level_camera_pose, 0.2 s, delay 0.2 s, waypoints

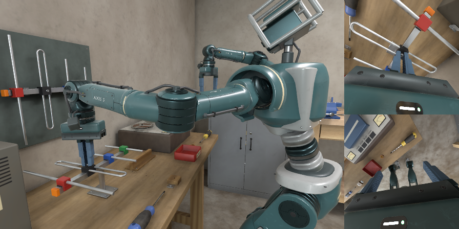R 207 61 1131, 0 100 0, 75 0 67, 110. L -256 238 553, 2 100 -1, -100 2 5, 8. Base. Camera 366, 0 18 98, 100 2 0
R552515533500600500575500567110 L436559388502600499400502505008 B500500500

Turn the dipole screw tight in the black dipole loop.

L436559388502600499441502580000
